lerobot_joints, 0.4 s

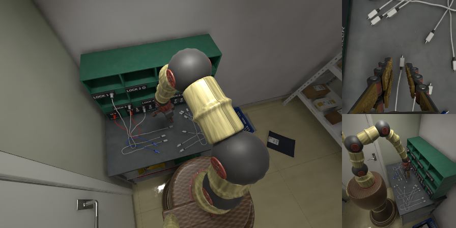R joints -12 13 53 91 -25 25 113, 509 52 916, 4 -18 -98, -98 -21 0, 25. Torso joints 350. Base. Camera 43 175 1825, 48 -13 -87, -26 -97 0
{"j1.pos": -12.1, "j2.pos": 12.9, "j3.pos": 52.9, "j4.pos": 90.7, "j5.pos": -25.0, "j6.pos": 25.5, "j7.pos": 112.9, "grip.pos": 19, "t1.pos": 350.2, "forward.pos": 0.0, "left.pos": 0.0, "turn_left.pos": 0.0}

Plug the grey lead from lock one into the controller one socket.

{"j1.pos": -11.4, "j2.pos": 14.8, "j3.pos": 55.3, "j4.pos": 88.3, "j5.pos": -28.2, "j6.pos": 23.8, "j7.pos": 117.0, "grip.pos": 19, "t1.pos": 350.3, "forward.pos": -0.1, "left.pos": 0.0, "turn_left.pos": 0.0}
